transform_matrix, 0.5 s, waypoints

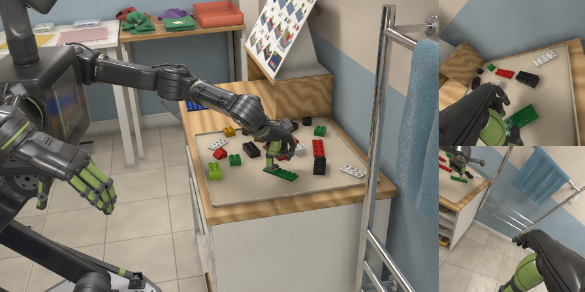R 242 -441 242, 0 0 -100, 100 0 0, 96, tips 15 -12 123, 21 106 124, 4 106 125, -13 107 122, -28 104 102. L 635 1 29, 6 -5 -100, -65 -76 0, 27, tips 16 -18 107, 16 -76 108, 7 -44 74, -10 -40 66, -21 -39 59. Base. Camera 521 -1093 679, -4 88 -47, 100 1 -6
right matrix: 0.000 1.000 -0.002 0.242 1.000 0.000 0.000 -0.441 0.000 -0.002 -1.000 0.242; gripper: 0.096; thumb: 0.015 -0.012 0.123; index: 0.021 0.106 0.124; middle: 0.004 0.106 0.125; ring: -0.013 0.107 0.122; little: -0.028 0.104 0.102
left matrix: 0.759 -0.649 0.060 0.635 -0.647 -0.761 -0.046 0.001 0.076 -0.004 -0.997 0.029; gripper: 0.027; thumb: 0.016 -0.018 0.107; index: 0.016 -0.076 0.108; middle: 0.007 -0.044 0.074; ring: -0.010 -0.040 0.066; little: -0.021 -0.039 0.059
base: 0.000 0.000 0.000

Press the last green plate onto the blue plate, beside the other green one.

right matrix: 0.000 1.000 -0.001 0.242 1.000 0.000 -0.001 -0.441 -0.001 -0.001 -1.000 0.242
left matrix: 0.754 -0.654 0.059 0.631 -0.652 -0.756 -0.045 0.000 0.074 -0.004 -0.997 0.000; thumb: 0.016 -0.019 0.107; index: 0.016 -0.076 0.107; middle: 0.006 -0.044 0.074
